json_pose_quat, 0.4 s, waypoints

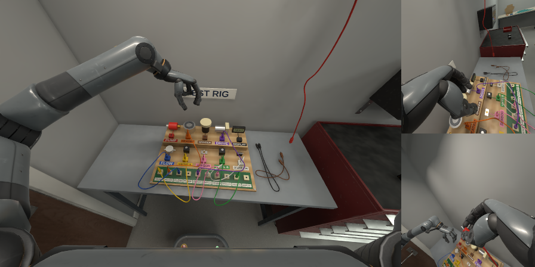R 545 -313 664, -27 80 -54, 94 34 2, 7, tips 17 34 123, 25 59 124, 6 57 124, -14 43 56. L 552 38 333, -28 -20 -94, -59 81 0, 36, tips 17 -20 124, 26 -73 125, 6 -74 124, -13 -40 66. Base. Head 0 49. Camera 129 0 641, 66 0 -75, 0 -100 0
{"right": {"position": [0.545, -0.313, 0.664], "rotation": [0.387, -0.500, -0.721, -0.285], "gripper": 0.007, "thumb": [0.017, 0.034, 0.123], "index": [0.025, 0.059, 0.124], "middle": [0.006, 0.057, 0.124], "ring": [-0.014, 0.043, 0.056]}, "left": {"position": [0.552, 0.038, 0.333], "rotation": [0.166, 0.304, -0.937, 0.053], "gripper": 0.036, "thumb": [0.017, -0.020, 0.124], "index": [0.026, -0.073, 0.125], "middle": [0.006, -0.074, 0.124], "ring": [-0.013, -0.040, 0.066]}, "base": [0.000, 0.000, 0.000], "head": [0.000, 0.848]}

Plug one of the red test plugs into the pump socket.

{"right": {"position": [0.545, -0.314, 0.663], "rotation": [0.388, -0.499, -0.721, -0.285], "gripper": 0.000, "thumb": [0.017, 0.044, 0.120], "index": [0.025, 0.054, 0.122], "middle": [0.006, 0.051, 0.121], "ring": [-0.013, 0.043, 0.056]}, "left": {"position": [0.551, 0.039, 0.332], "index": [0.025, -0.073, 0.125], "ring": [-0.014, -0.041, 0.066]}, "head": [-0.005, 0.845]}
